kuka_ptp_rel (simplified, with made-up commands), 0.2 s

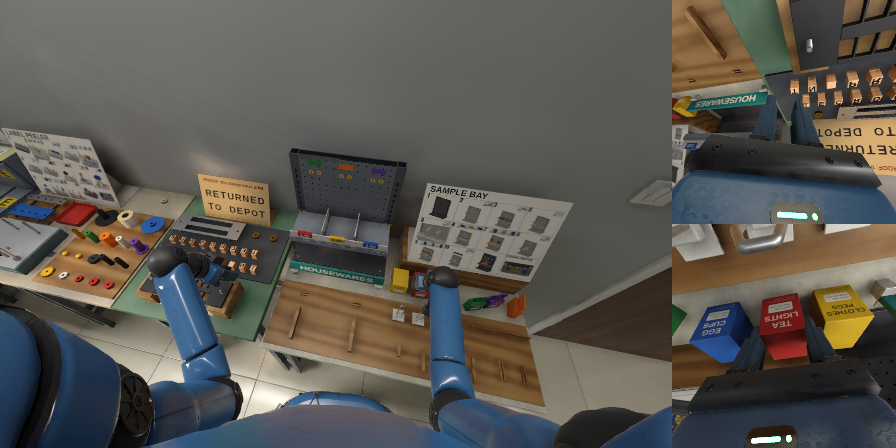R joints 8 3 87 1 -70 -3, 529 -272 63, 34 -3 -94, 9 100 0, 54. L joints 34 2 115 24 -105 -57, 451 359 216, 35 -23 -91, 53 85 -1, 24. Torso joints 793. Base. Camera 106 6 925, 62 5 -78, 8 -100 0

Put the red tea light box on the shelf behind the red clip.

R: PTP_REL {A1 -0.90, A2 -0.47, A3 6.89, A4 -1.13, A5 -6.74, A6 1.43}
R: GRIP(44.1)
L: PTP_REL {A1 0.06, A2 -0.01, A3 0.01, A4 0.03, A5 -0.01, A6 -0.04}
